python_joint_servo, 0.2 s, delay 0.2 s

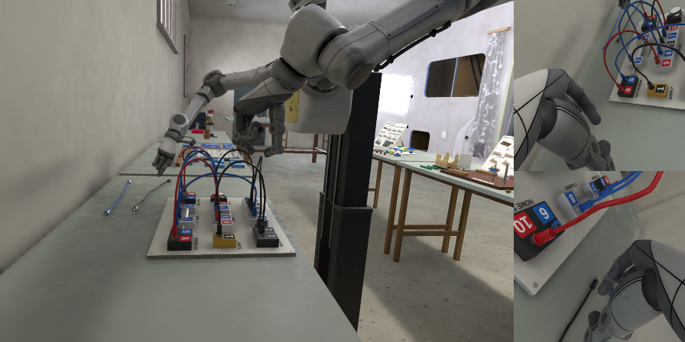R joints 70 62 -107 98 -43 8 79, 589 -160 106, 43 3 -90, -5 100 1, 12, tips 16 31 122, 18 71 124, 6 47 79, -11 43 71. L joints 80 135 -116 113 -35 47 94, 312 540 303, 0 0 -100, -71 70 0, 12, tips 16 -30 122, 18 -71 124, 7 -47 80, -11 -43 71. Torso joints 863. Base. Camera 418 1174 400, -16 -97 -20, -99 15 5
right.servo_j([1.216, 1.079, -1.860, 1.717, -0.756, 0.131, 1.383])
right.gripper.move(0.012)
right.move_thumb(0.016, 0.031, 0.122)
right.move_index(0.018, 0.071, 0.124)
right.move_middle(0.006, 0.047, 0.079)
right.move_ring(-0.011, 0.043, 0.071)
left.servo_j([1.400, 2.353, -2.021, 1.965, -0.615, 0.824, 1.633])
left.gripper.move(0.012)
left.move_thumb(0.016, -0.030, 0.122)
left.move_index(0.018, -0.071, 0.124)
left.move_middle(0.007, -0.047, 0.080)
left.move_ring(-0.011, -0.043, 0.071)
torso.move(0.863)
base.move(0.000, 0.000, 0.000)

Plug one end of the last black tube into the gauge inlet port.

right.servo_j([1.352, 0.960, -2.008, 1.541, -0.538, 0.299, 1.840])
right.move_index(0.018, 0.071, 0.123)
right.move_middle(0.006, 0.047, 0.080)
right.move_ring(-0.011, 0.044, 0.071)
left.servo_j([1.402, 2.354, -2.022, 1.966, -0.615, 0.824, 1.632])
left.gripper.move(0.013)
left.move_thumb(0.017, -0.030, 0.122)
left.move_index(0.017, -0.071, 0.123)
